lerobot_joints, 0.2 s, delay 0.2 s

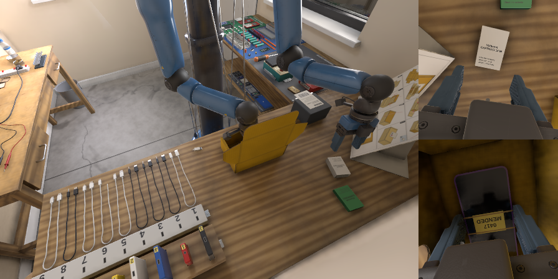R joints -29 -3 98 10 -89 -59, 374 -4 25, 1 21 -98, 100 -3 0, 70. L joints 7 15 91 4 -96 -24, 557 260 105, 17 -5 -98, -30 -95 0, 68. Torso joints 732. Base. Camera 760 -316 688, -59 19 -78, 38 92 -6
{"right_j1.pos": -29.4, "right_j2.pos": -3.3, "right_j3.pos": 98.4, "right_j4.pos": 10.3, "right_j5.pos": -88.8, "right_j6.pos": -58.6, "right_grip.pos": 74, "left_j1.pos": 7.4, "left_j2.pos": 14.5, "left_j3.pos": 91.3, "left_j4.pos": 4.4, "left_j5.pos": -96.5, "left_j6.pos": -23.9, "left_grip.pos": 73, "t1.pos": 731.9, "forward.pos": 0.0, "left.pos": 0.0, "turn_left.pos": 0.0}

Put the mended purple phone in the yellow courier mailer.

{"right_j1.pos": -29.3, "right_j2.pos": -3.2, "right_j3.pos": 97.1, "right_j4.pos": 10.3, "right_j5.pos": -87.8, "right_j6.pos": -58.9, "right_grip.pos": 90, "left_j1.pos": 7.4, "left_j2.pos": 14.6, "left_j3.pos": 91.3, "left_j4.pos": 4.4, "left_j5.pos": -96.5, "left_j6.pos": -23.9, "left_grip.pos": 73, "t1.pos": 731.8, "forward.pos": 0.2, "left.pos": 0.0, "turn_left.pos": 0.0}
